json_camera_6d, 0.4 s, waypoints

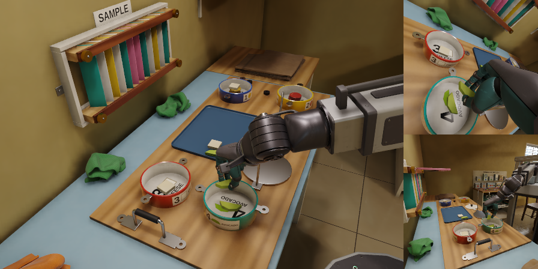R 65 115 775, 1 81 58, -44 -52 73, 17, tips 15 31 122, 24 63 123, 6 62 123, -8 29 67, -17 31 59. Base. Camera 640, -2 -81 -58
{"arm": {"position": [0.065, 0.115, 0.775], "rotation": [-0.896, 0.269, -0.355, -0.445, -0.519, 0.730], "gripper": 0.017, "thumb": [0.015, 0.031, 0.122], "index": [0.024, 0.063, 0.123], "middle": [0.006, 0.062, 0.123], "ring": [-0.008, 0.029, 0.067], "little": [-0.017, 0.031, 0.059]}, "base": [0.000, 0.000, 0.000]}

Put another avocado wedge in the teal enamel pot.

{"arm": {"position": [0.073, 0.130, 0.761], "rotation": [-0.908, 0.257, -0.330, -0.418, -0.521, 0.744], "gripper": 0.002, "thumb": [0.016, 0.038, 0.120], "index": [0.023, 0.059, 0.122], "middle": [0.006, 0.058, 0.122], "ring": [-0.009, 0.029, 0.065], "little": [-0.016, 0.031, 0.060]}, "base": [0.000, 0.000, 0.000]}
